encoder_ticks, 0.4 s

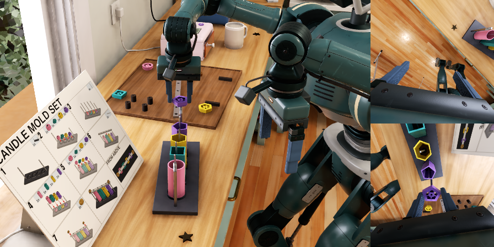R joints 109 23 -98 88 -74 100 -9, 465 -101 178, -5 -16 -99, 96 -28 0, 41. L joints 149 63 -124 105 -61 104 -143, 381 336 284, 0 0 -100, 0 -100 0, 110. Torso joints 369. Base. Camera 733 1017 786, -21 -83 -51, -97 24 0
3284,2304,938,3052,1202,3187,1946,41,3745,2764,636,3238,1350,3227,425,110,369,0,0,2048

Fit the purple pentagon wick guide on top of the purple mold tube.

3264,2264,935,3017,1193,3169,1955,31,3745,2764,636,3238,1350,3227,425,110,369,0,0,2048
